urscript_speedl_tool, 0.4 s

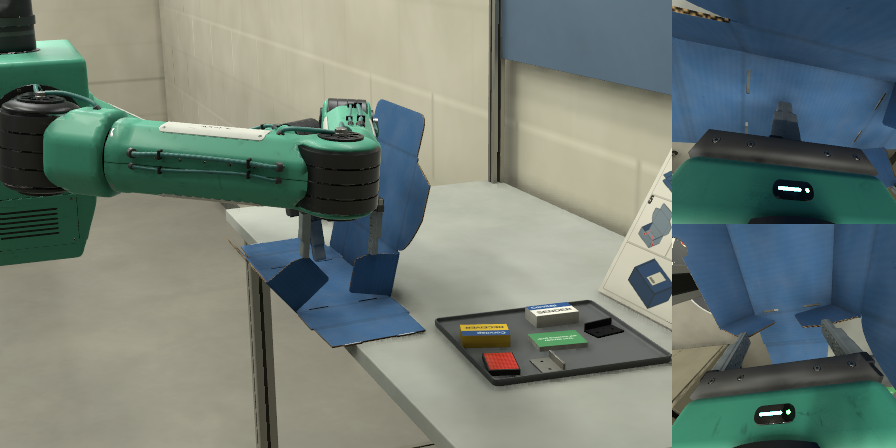R -11 499 1664, -8 100 -2, 94 8 33, 107. L -50 565 1855, 12 99 -10, 32 -13 -94, 0. Base. Camera 602, -1 27 96, 100 3 0

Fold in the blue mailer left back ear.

speedl(in_tool([0.002, 0.021, 0.012, -0.10, -0.01, 0.00]), a=5) # right
rq_move(72) # right
speedl(in_tool([0.012, -0.196, -0.056, -0.57, -0.13, 0.00]), a=5) # left
rq_move(255) # left
set_base([0.000, 0.000, 0.000])
